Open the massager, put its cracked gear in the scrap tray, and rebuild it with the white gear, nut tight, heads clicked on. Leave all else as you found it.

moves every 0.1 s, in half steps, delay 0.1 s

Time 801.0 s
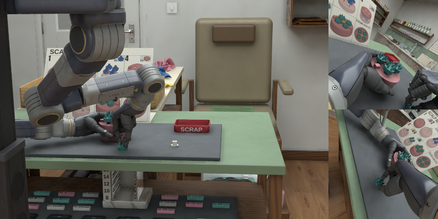C512 R468605648497600501437498577006t516532624i515561625m506545563r490543556l478542551e421566602 L460601676594526478473519406096t515510623i521390621m504395626r488397623l472399604e356587603

Rt499497500i501503500
Rt500497500i501503500
Rt500493500i500507500m500499503r500499502l500499502
Ri499506500m500499506r500497504l500499503
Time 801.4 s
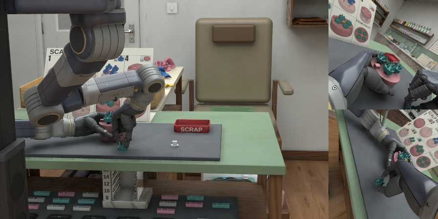C512 R468605648497600501437498578011t516529624i517565625m506545563r490543556l478542551e421566602 L460601676594526478473519406096t515510623i521390621m504395626r488397623l472399604e356587603

R500500500r500498506l501497504
Rm500500506r500499504l501499505
Rm500500505
Ri499500500m500500502r500500502l500500503 Li495507502r501504501
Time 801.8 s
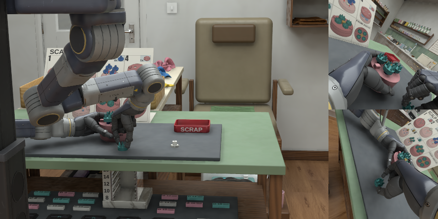C512 R468605648497600501437498578019t516523624i516570625m506544570r490540562l479539556e421566602 L460601676594526478473519406096t515510623i521390621m504395626r488397623l472399604e356587603

Rt499500500m500500502r500500502l500499502
Rm500500502r500500502l500500502
Rr500500502
Rr500500502l501500501
R499488498
R499472498i500499500r500500501
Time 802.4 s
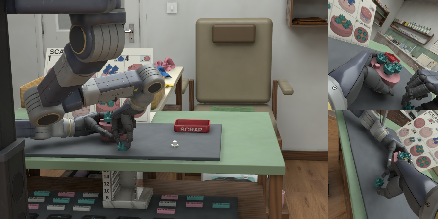C512 R468605648497600501437498578019t515523624i515570625m506544574r490540565l478539559e421566602 L460601676594526478473519406096t515510623i521390621m504395626r488397623l472399604e356588603

R499448502500498500500t501503500i501496500
R495426510499490498500t501508499i501491498m500500498r500500498l500500498e508476533
R483420528499486498500t500501500i500499500m500500501r500500501l500500501e506466540
R472424552499486498500i499503500m500500501r500500501l500500501e499454540
